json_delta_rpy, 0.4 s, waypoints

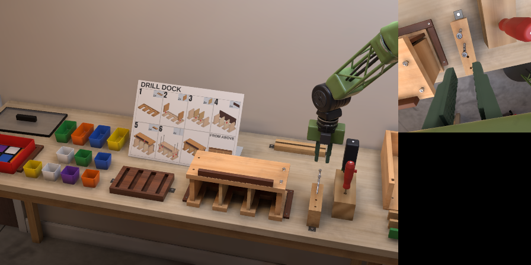R 723 -44 202, 0 0 -100, -76 -65 0, 24. Base. Camera -250 1138 1224, 69 -49 -53, -58 -82 1

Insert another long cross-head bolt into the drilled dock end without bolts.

{"arm": {"position": {"x": 0.0, "y": 0.1, "z": -69.4}, "rotation": {"roll": 0.0, "pitch": 0.1, "yaw": 0.0}}}
